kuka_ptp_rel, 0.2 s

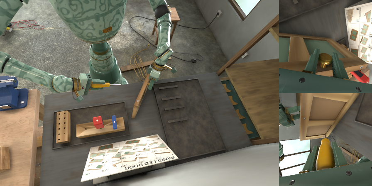R joints 32 66 -74 104 -39 27 -38, 363 -194 235, 30 84 -46, 12 -51 -85, 31. L joints 48 15 -57 74 75 -83 -82, 525 29 233, 22 -36 -91, 45 -79 42, 30. Torso joints 557. Base. Camera 743 -330 961, -27 34 -90, 62 78 11

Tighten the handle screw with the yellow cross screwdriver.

R: PTP_REL {A1 -17.45, A2 -7.61, A3 15.09, A4 -0.99, A5 14.02, A6 -1.63, A7 -13.09}
R: GRIP(20.8)
L: PTP_REL {A1 -0.02, A2 0.04, A3 -0.01, A4 0.11, A5 -0.01, A6 -0.03, A7 0.07}
L: GRIP(0.3)
